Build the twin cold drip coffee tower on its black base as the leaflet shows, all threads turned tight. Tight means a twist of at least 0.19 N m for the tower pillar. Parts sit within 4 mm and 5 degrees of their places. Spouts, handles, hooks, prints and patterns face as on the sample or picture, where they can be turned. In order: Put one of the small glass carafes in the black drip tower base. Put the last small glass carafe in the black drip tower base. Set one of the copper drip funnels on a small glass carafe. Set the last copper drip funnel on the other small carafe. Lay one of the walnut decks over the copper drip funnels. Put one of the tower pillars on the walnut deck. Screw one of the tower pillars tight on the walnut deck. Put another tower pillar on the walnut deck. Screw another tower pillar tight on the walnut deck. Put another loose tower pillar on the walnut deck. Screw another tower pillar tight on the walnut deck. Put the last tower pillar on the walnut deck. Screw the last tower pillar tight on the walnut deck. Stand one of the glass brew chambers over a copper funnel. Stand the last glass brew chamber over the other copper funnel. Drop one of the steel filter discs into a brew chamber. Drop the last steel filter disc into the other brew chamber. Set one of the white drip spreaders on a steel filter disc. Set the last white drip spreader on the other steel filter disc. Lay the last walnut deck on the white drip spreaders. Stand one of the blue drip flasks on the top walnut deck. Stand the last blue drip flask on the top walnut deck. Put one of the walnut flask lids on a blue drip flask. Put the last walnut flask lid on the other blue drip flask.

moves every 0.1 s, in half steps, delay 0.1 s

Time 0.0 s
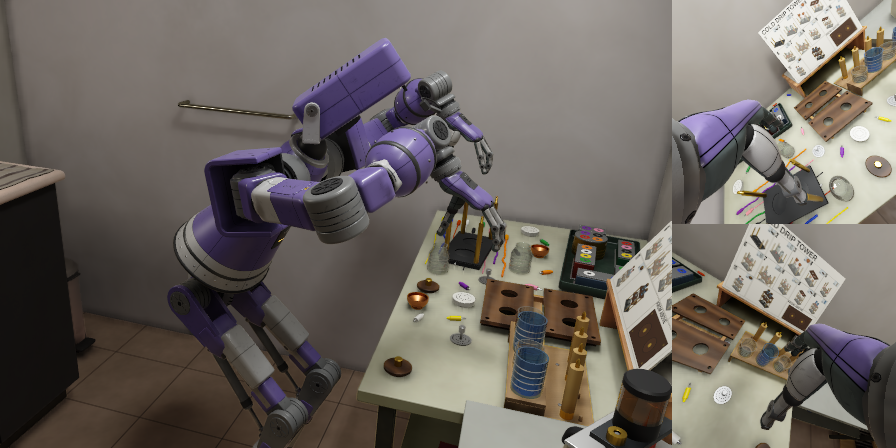C521 R576622544500600500590500457096t515488623i521606624m504606625r487607622e507594498 L592614648500600500410500543096t515512623i521394624m504394625r487393622e545606717

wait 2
Ri501500500r500489501
Ri502500500m501500500r500458494
Ri502500500m502500500r502437467
Rm502500500r503450448
Rr502479458
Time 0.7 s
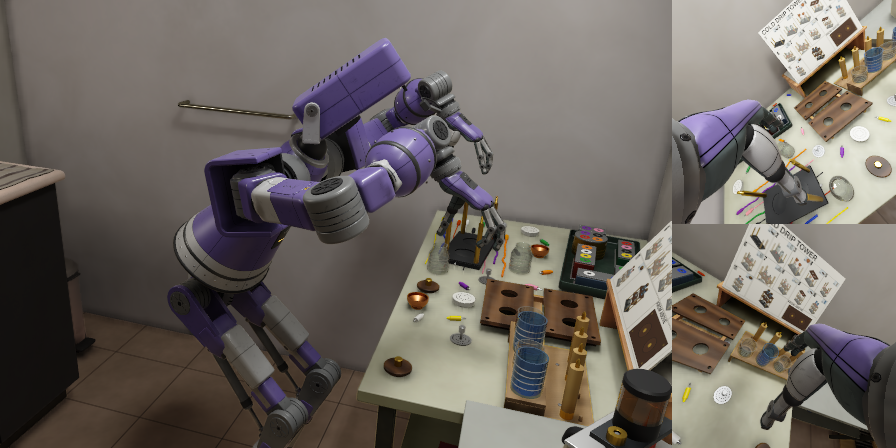C521 R576622544500600500590500457096t515488623i523605624m505606625r488561613e507594498 L592614648500600500410500543096t515512623i521394624m504394625r487393622e545606717

Rr501497480
Rr500499493
Rr500500495
L497504503499500502500
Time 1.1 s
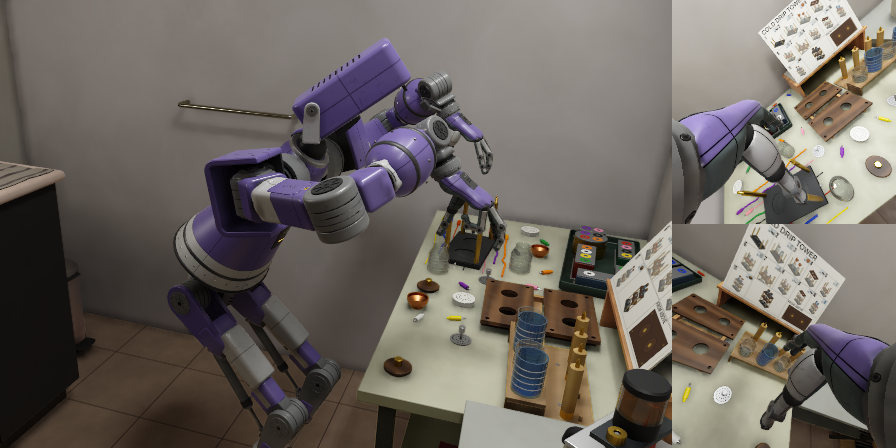C521 R576622544500600500590500457096t515488623i523606624m506606625r490539570e507594498 L592614648500600500410500543096t515512623i521394624m504394625r487393622e545606717

L490508509497498505500
L477518521497496511500
L463530533495494518500e521594480
L454540544494492524500e507592481
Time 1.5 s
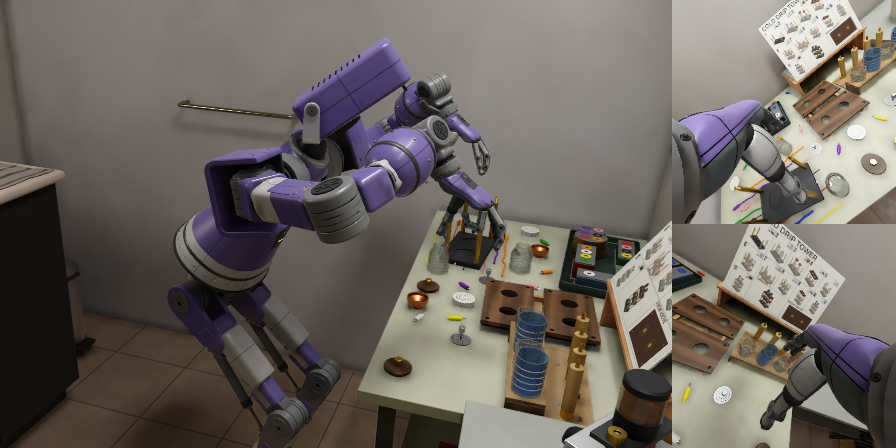C521 R576622544500600500590500457096t515488623i523606624m506606625r490540566e507594498 L590615650496600498409497542096t515512623i521394624m504394625r487393622e548614716

L451544548493490527500e482576495
L448544547493490527500e454550514
L447548548493490529500e431536529
L445550550493490529500e421528530
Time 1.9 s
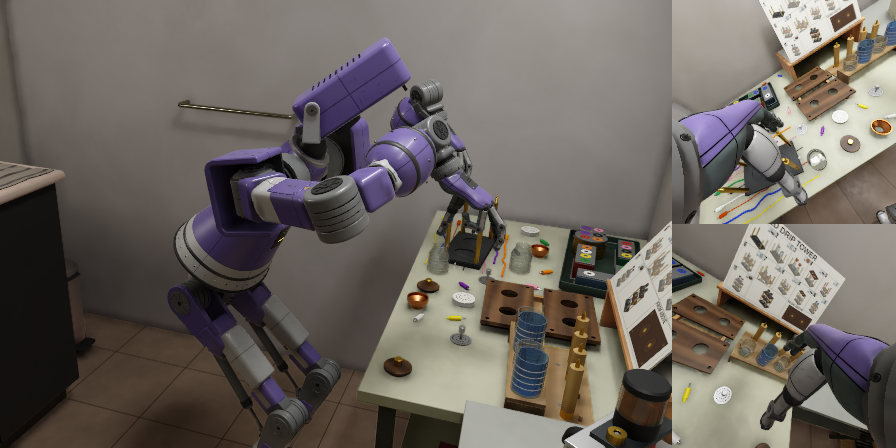C521 R577622544500600500590500457096t515488623i523606624m506606625r490540566e507594498 L580624659480598491408484537096t515512623i521394624m504394625r487393622e545631714

L440556553494488531500e408532529
L437566556494486531500e396534522
L434576555494486533500e384534517
L435582553494486531500e378524510
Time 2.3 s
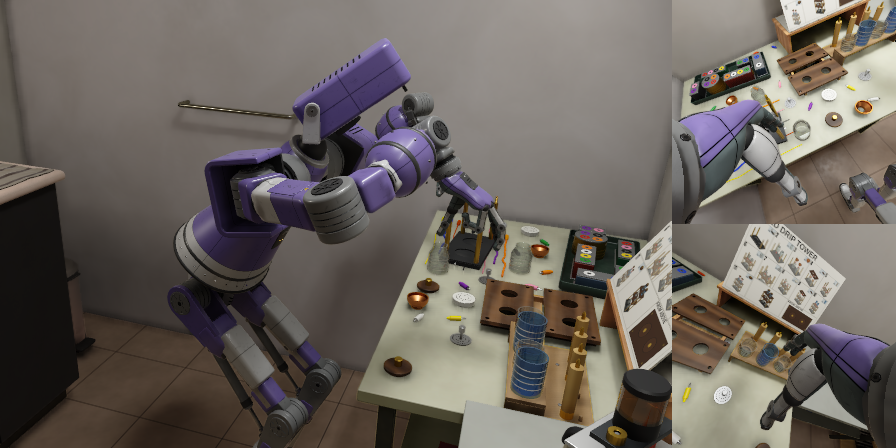C521 R576622544500600500590500457096t515488623i523606624m506606625r490540566e507594498 L567635669461591484411467530096t515512623i521394624m504394625r487393622e527638720

L440586547497488528500e377508506
L443592542499486525500e376490502
L446596537500486523500e384470500
L449600532503486520500e400456498
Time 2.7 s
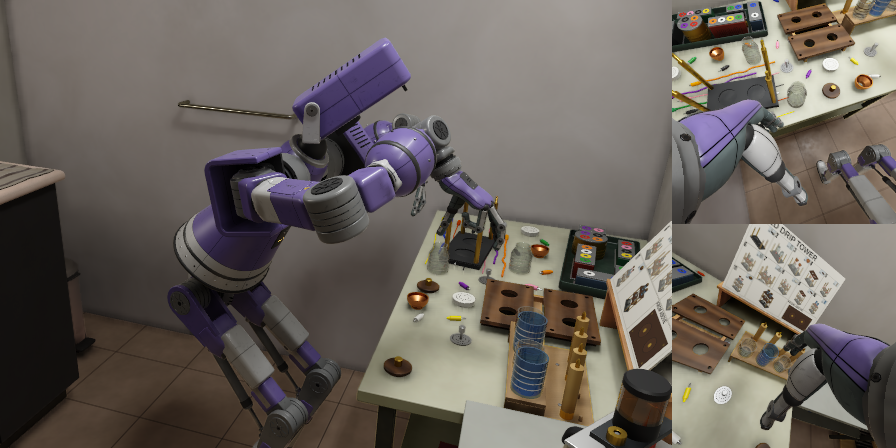C521 R576622544500600500590500457096t515488623i523606624m506606625r490540566e507594498 L553653679445580476417450523096t515512623i521394624m504394625r487393622e501641721

L452604529505488519500e417468493
L455606525506488515500
L462608519508488512500
L464610514509488510500
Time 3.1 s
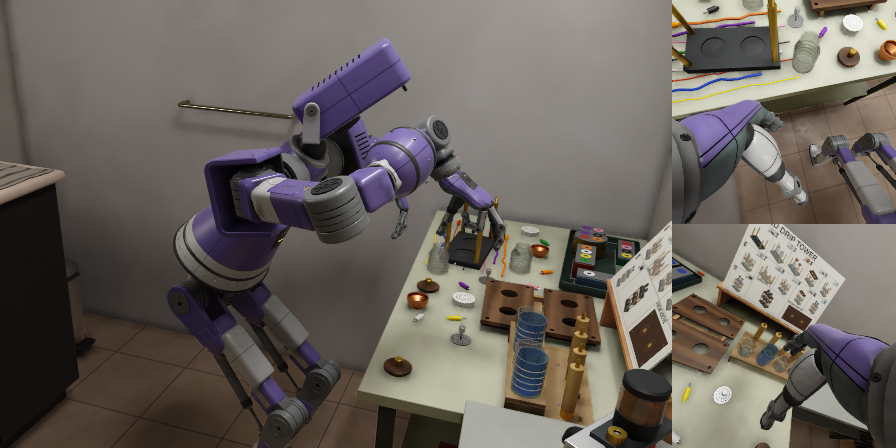C521 R576622544500600500590500457096t515488623i523606624m506606625r490540566e507594498 L543674685437573472423438515096t515512623i521394624m504394625r487393622e483635720

L466610511511488510500
L468610511511490510500
L468610511511490510500
L467612509510490508500
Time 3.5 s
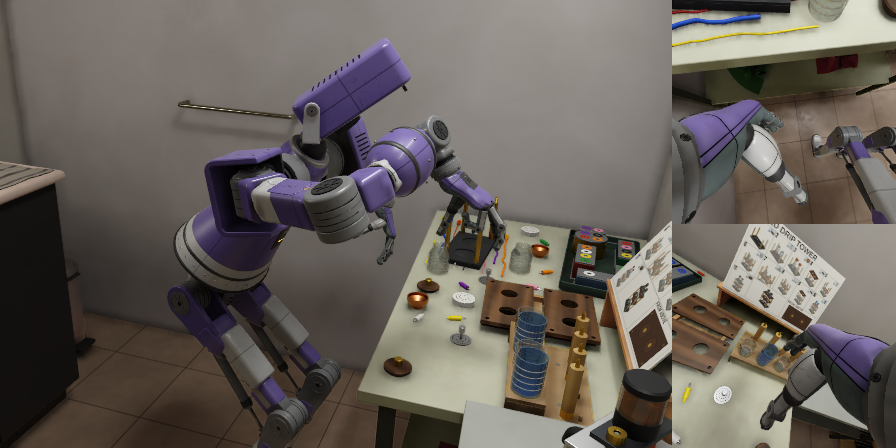C521 R576622544500600500590500457096t515488623i523606624m506606625r490540566e507594498 L536697688434569471427432504096t515512623i521394624m504394625r487393622e477639716

L467610509510490508500
L470610510510490508500
L470612510510488508500
L467610509510488508500
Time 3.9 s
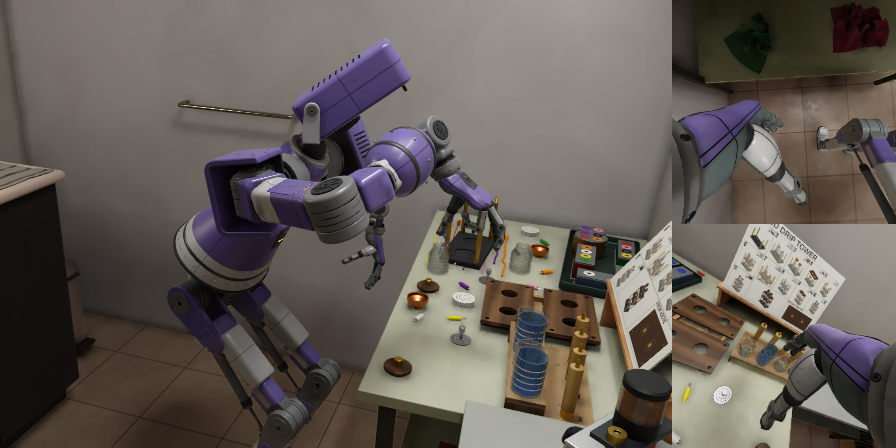C521 R576622544500600500590500457096t515488623i523606624m506606625r490540566e507594498 L529720690431566471432427494096t515512623i521394624m504394625r487393622e476645712

L467608509511490510500
L468610511511490510500
L468610511510490508500e513554463
L466612511510490508500
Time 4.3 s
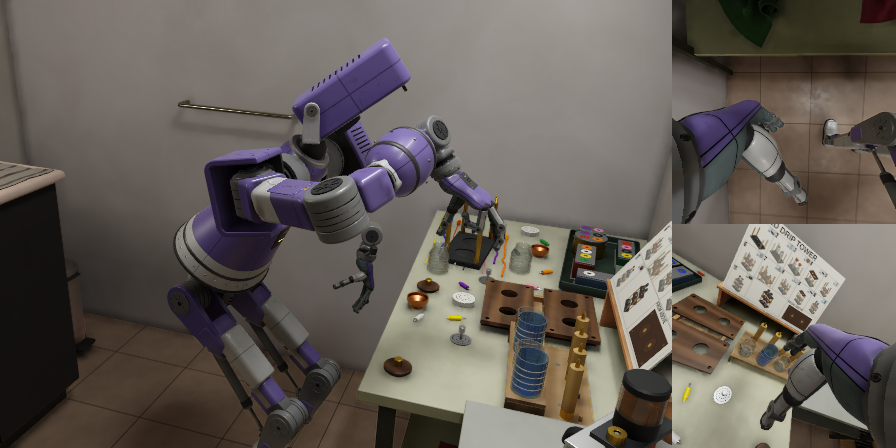C521 R576622544500600500590500457096t515488623i523606624m506606625r490540566e507594498 L522743692429563470438423484096t515512623i521394624m504394625r487393622e478654708

L467610509512490507500
L470608510513490509500
L472600510510490508500
L473588509508492506500
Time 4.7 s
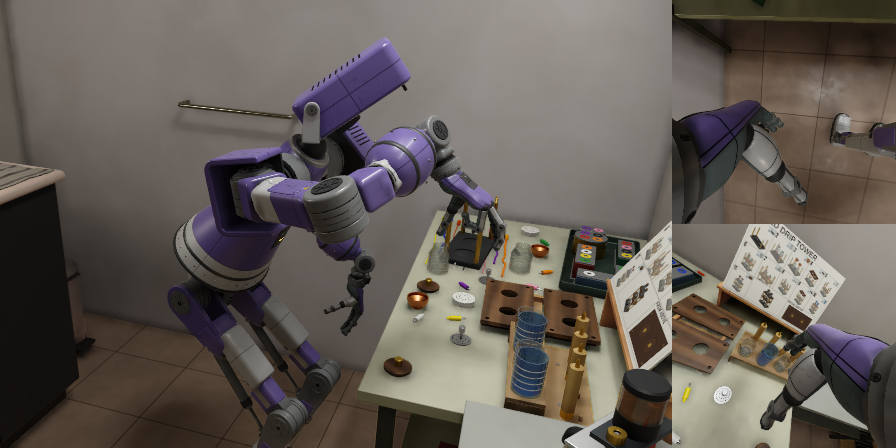C521 R576622544500600500590500457096t515488623i523606624m506606625r490540566e507594498 L515766694427561469445421473096t515512623i521394624m504394625r487393622e483665699

L479568506507494504500
L486544504505496503500
L492524502504498501500
L497510503
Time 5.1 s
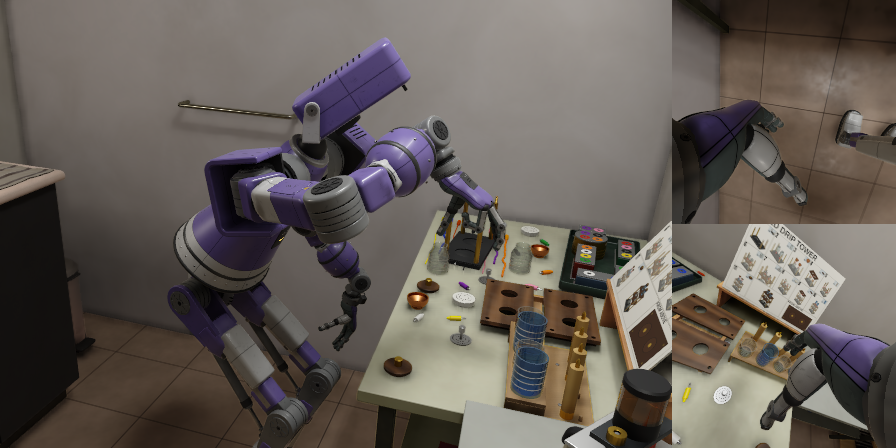C521 R576622544500600500590500457096t515488623i523606624m506606625r490540566e507594498 L511781695426559468450420467096t515512623i521394624m504394625r487393622e490673693

hold
L500500500
hold
R500496500e504508501 L500496500
R500484500e511516503 L502486499e501488502
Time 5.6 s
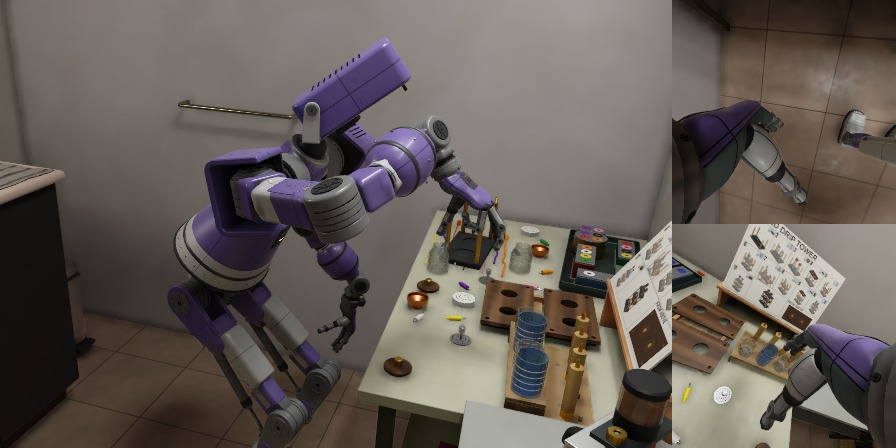C521 R576622544500600500590500457096t515488623i523606624m506606625r490540566e507594498 L510782695426559468450420466096t515512623i521394624m504394625r487393622e491674692

R498466501e517514508 L504470499e501472502
R500450500499500498500e518504512 L506456498e499458504
R500444500e518496514 L504446499e490452509
R500448500e514488515 L502448499e490454509
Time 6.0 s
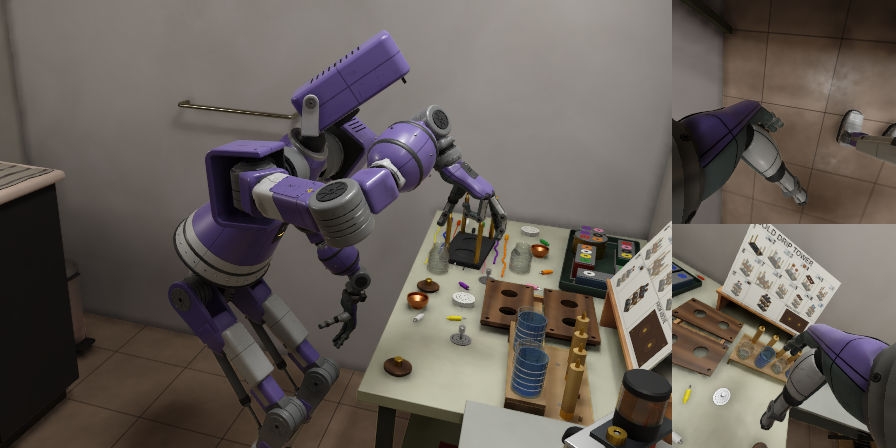C521 R576615544501600500590499457096t515488623i523606624m506606625r490540566e510596499 L511776695426560468450420466096t515512623i521394624m504394625r487393622e490668693

R500456500e510484514 L500454500e495458505
R500460500e509484512 L499458498e497460503
R500460500e510486514 L498458501e497460503
R500464500e510490516 L496460501e499460502
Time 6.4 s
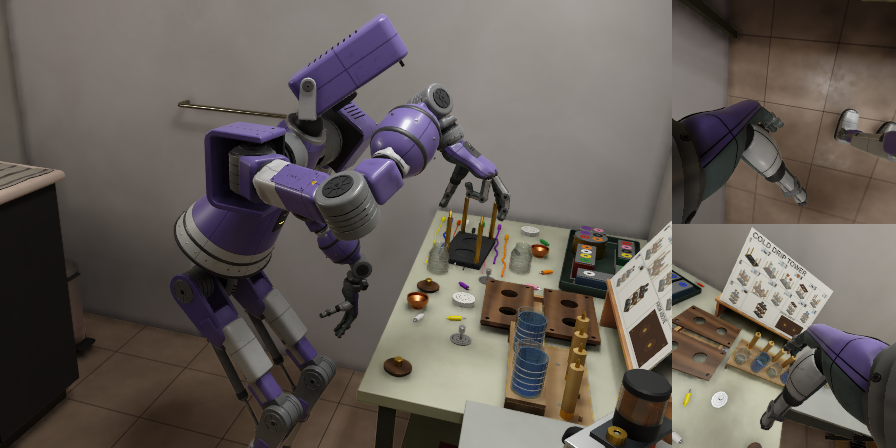C521 R576605544501600500590499457096t515488623i523606624m506606625r490540566e512593502 L511766695426560468450420466096t515512623i521394624m504394625r487393622e488659694

R502476499e506496515 L495472503e507466496
R502492499501500502500e508510514 L495486503e507480496
Re506514509
hold
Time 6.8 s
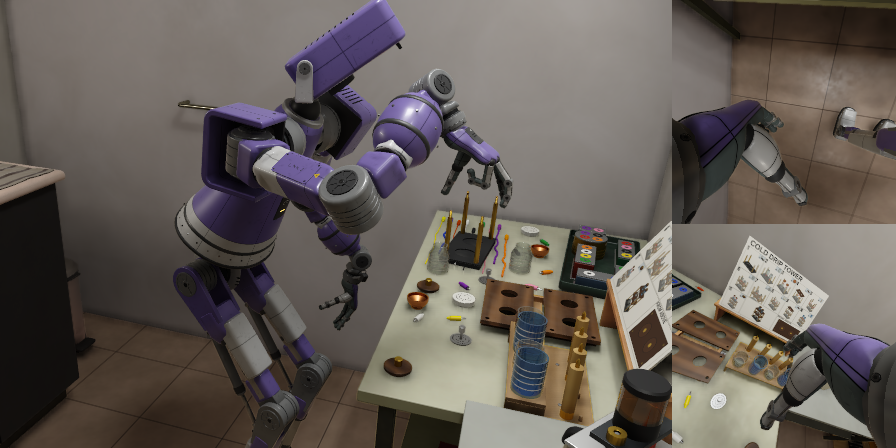C521 R576599544501600500590500457096t515488623i523606624m506606625r490540566e514592505 L511760695426560468450420466096t515512623i521394624m504394625r487393622e489652694

hold
hold
L500500500
B501502506
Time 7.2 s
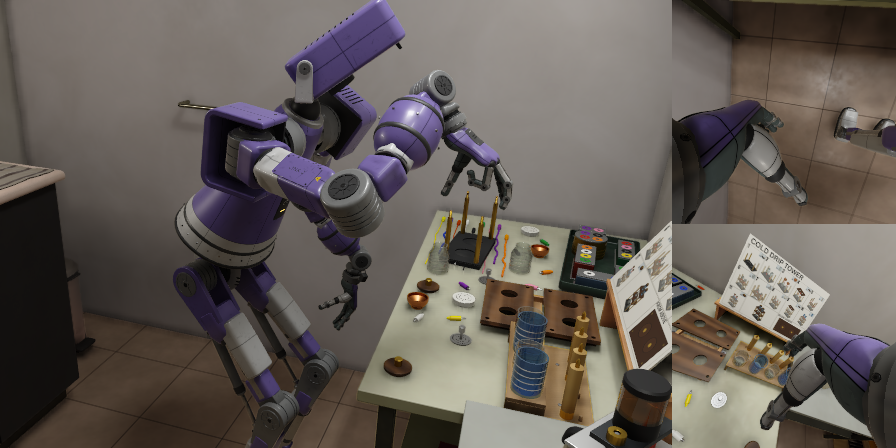C521 R576600544500600500590500457096t515488623i523606624m506606625r490540566e514593506 L510760695426560468450420466096t515512623i521394624m504394625r487393622e489653694

B502504515
B504507527
B505511538
B506514549
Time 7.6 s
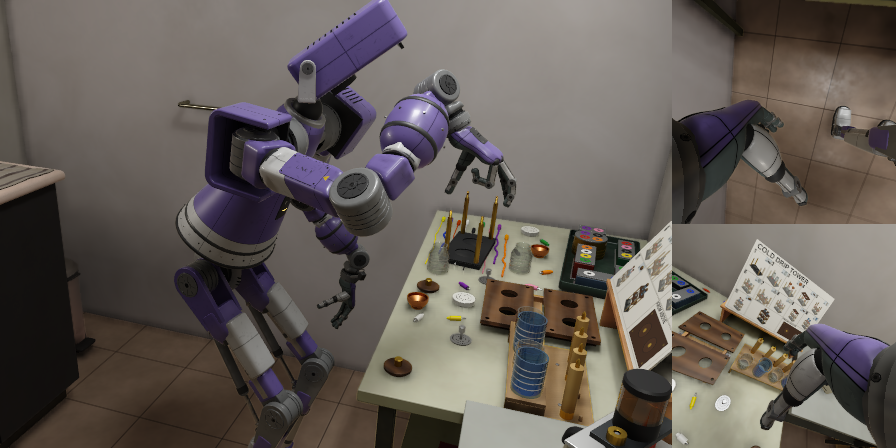C521 R580600549500600500592500460096t515488623i523606624m506606625r490540566e520593509 L508760698428560465451420464096t515512623i521394624m504394625r487393622e487653696

B507516557
B509519566
B509521573
B510522578
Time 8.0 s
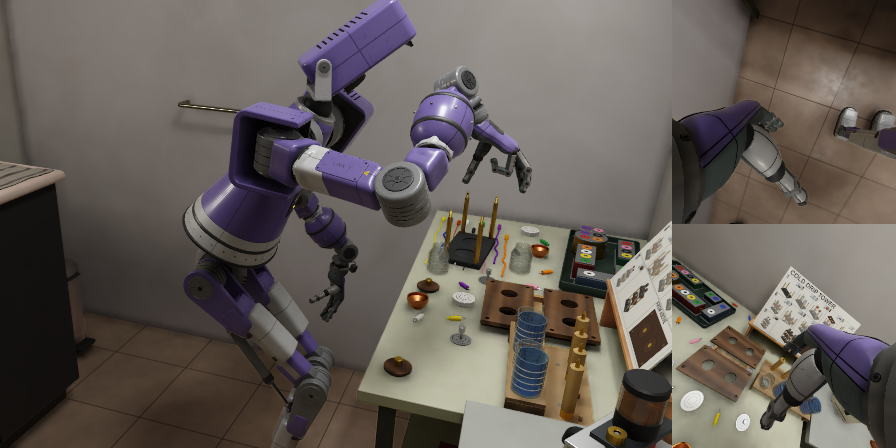C521 R594600572500600500597500475096t515488623i523606624m506606625r490540566e541593523 L500760708434560454458420457096t515512623i521394624m504394625r487393622e479653703

B510523580
B510524583
B510524583
B510523582
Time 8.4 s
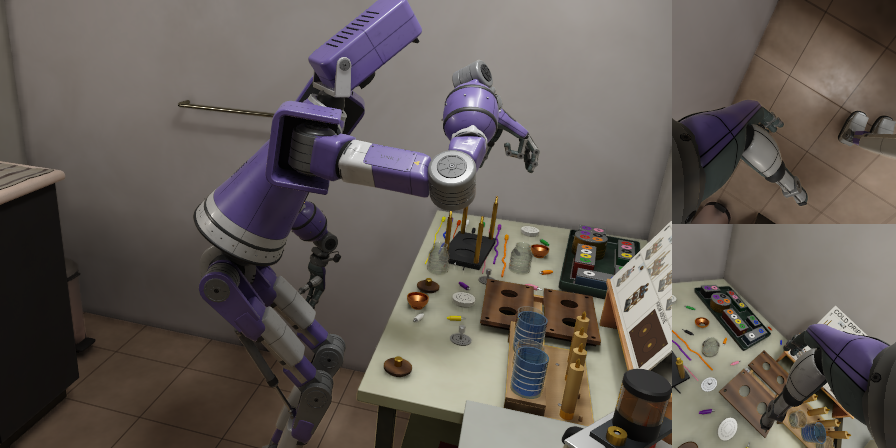C521 R609600610500600500600500498096t515488623i523606624m506606625r490540566e568593550 L485760720446560440469420449096t515512623i521394624m504394625r487393622e466653710

B510522580
B509521575
B508520568
B507517559
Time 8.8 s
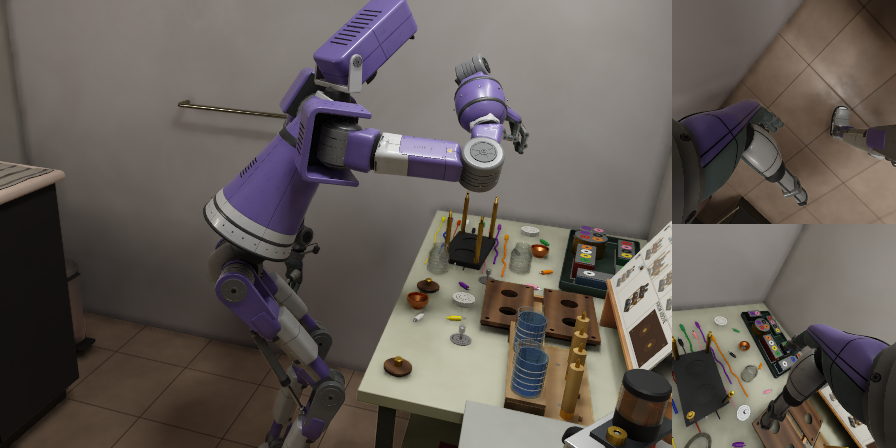C521 R613600650500600500598500521096t515488623i523606624m506606625r490540566e588593582 L468760729461559430481420443096t515512623i521394624m504394625r487393622e452653715

B506514550
B506511541
B504509531
B503506520
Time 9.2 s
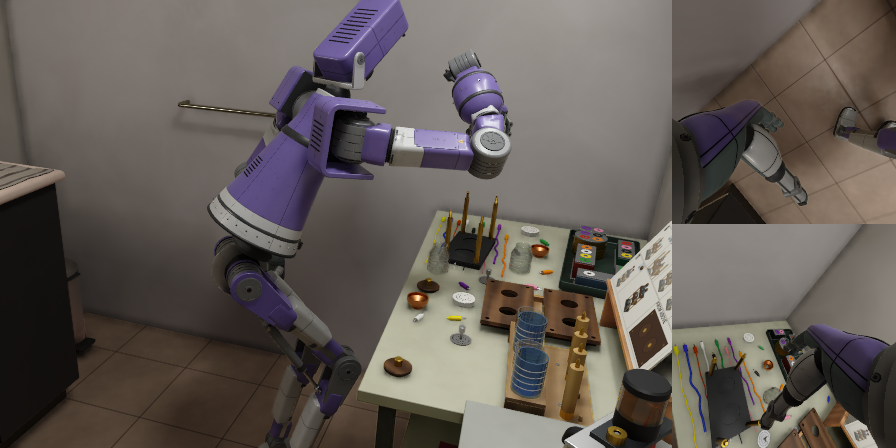C521 R611600676500600500593500536096t515488623i523606624m506606625r490540566e596593605 L456760732472560425490420441096t515512623i521394624m504394625r487393622e442653716

hold
hold
hold
R505508497500498500500t500505501i500491501m500494500 B500500501
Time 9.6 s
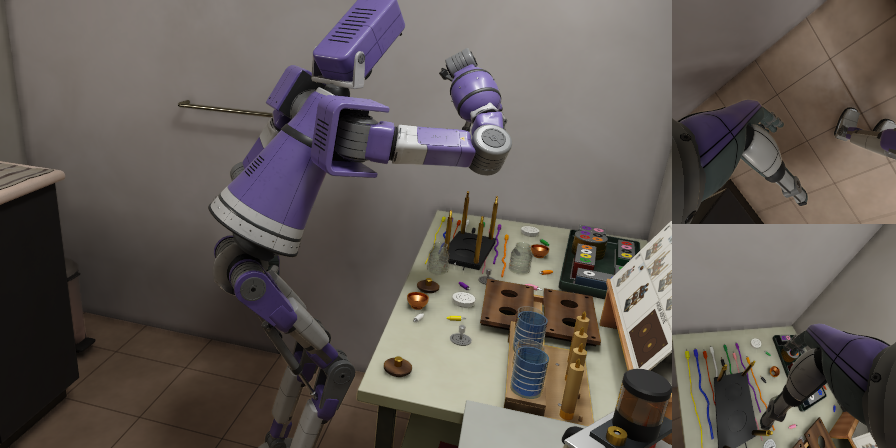C521 R610600682500600500592500539096t515488623i523606624m506606625r490540566e598593610 L453760733475560424492420440096t515512623i521394624m504394625r487393622e439653716

R511516493500496500500t500511501i500486501m500489500e500500475
R523532484500492500500t500511501i501487500m500488500e499496449
R534546472500486500500t500513500i501495500m500488500e495498429
R544564463500482500500t500505500i500495500m500495500e489520422
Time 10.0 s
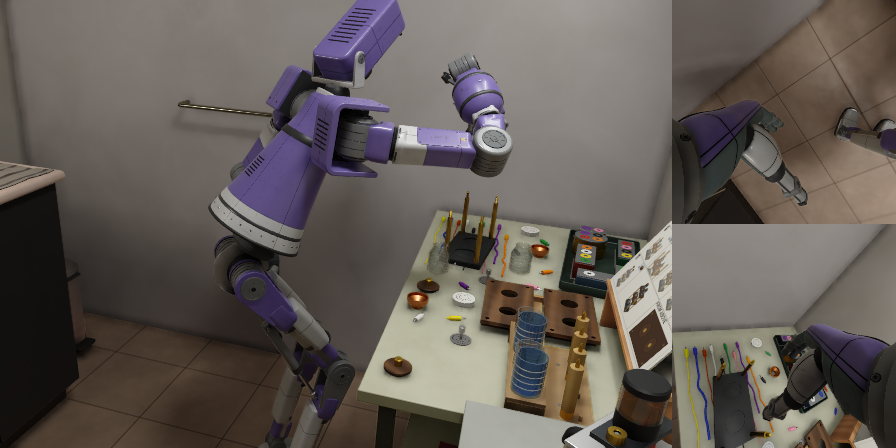C521 R612603681500600500591500542082t515498624i523592625m506596625r490540566e598593605 L453760733475559424492420440096t515512623i521394624m504394625r487393622e439653716

R551576459500478500500t500505500m500495500e484538424
R555584456500478500500t500505500m500498500e479554431
R556584456502478499500t500514500i500494500m500494499r500500498e475556438
R558586455502476499500t500502500i500498500m500499500r500500499e474546443
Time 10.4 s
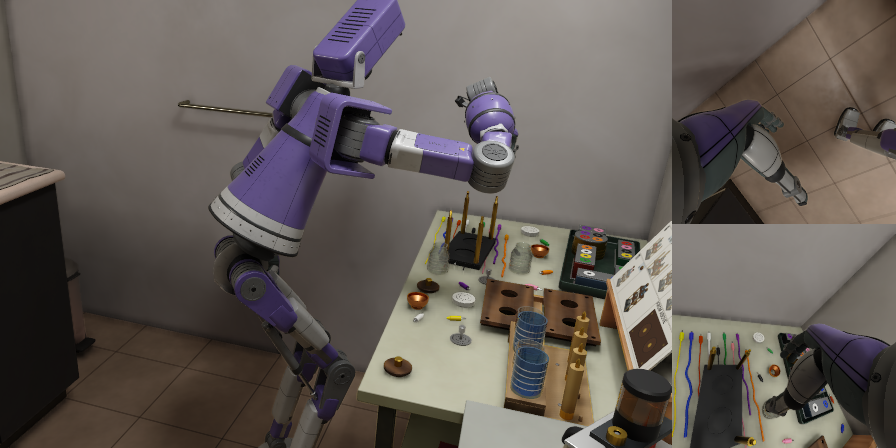C521 R622618673500600499584500555068t515505624i524587625m506589625r490540566e595600590 L453760733475560424492420440096t515512623i521394624m504394625r487393622e439653716

R558586455500476500500t500497500i500501500r500500501
R556586456500478500500r500500501
R556586456500478500500
R548588462502480499500
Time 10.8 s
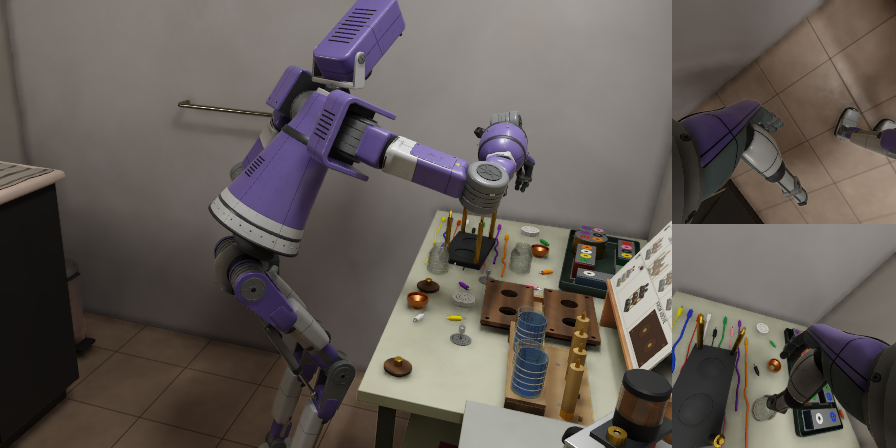C521 R634636664500600500573500568065t515508624i524586625m506587625r490540566e590608580 L453760733475560424492420440096t515512623i521394624m504394625r487393622e439653716

R539590469502484499500
R525584479499490498500
R515572488499494498500
R505552497
